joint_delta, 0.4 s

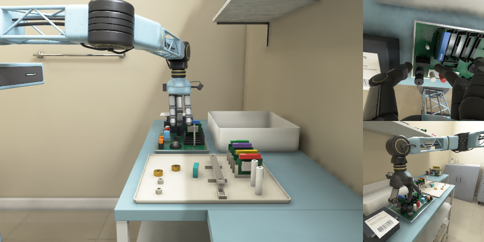R joints 14 90 83 94 89 -84 -20, 675 363 76, 1 -2 -100, 19 -98 2, 54, tips 0 -40 176, 30 120 161, 0 38 178, -30 119 162. Torso joints 596. Camera 830 -856 321, -12 97 -20, 99 12 0

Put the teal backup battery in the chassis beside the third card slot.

R547482512524517489485501t500499500i500505497m500500500r500506495 T501
